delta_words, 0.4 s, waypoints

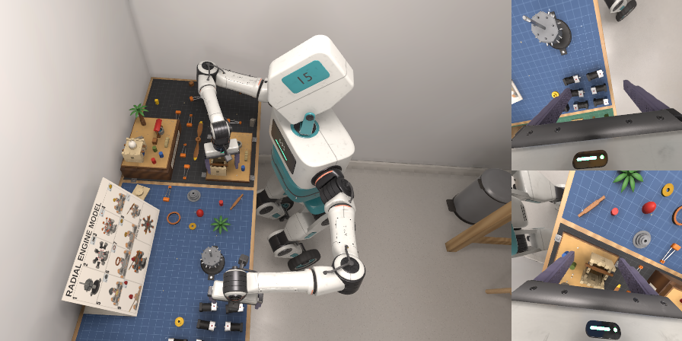R -91 1209 758, -1 100 1, -97 0 -24, 108. L -17 1145 203, 0 100 0, 99 0 -11, 128. Base. Camera 1314, 4 85 53, 100 -4 0

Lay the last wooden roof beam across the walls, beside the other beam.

R right 38 down 24 near 69 ccw 25 L right 0 tipaway 0
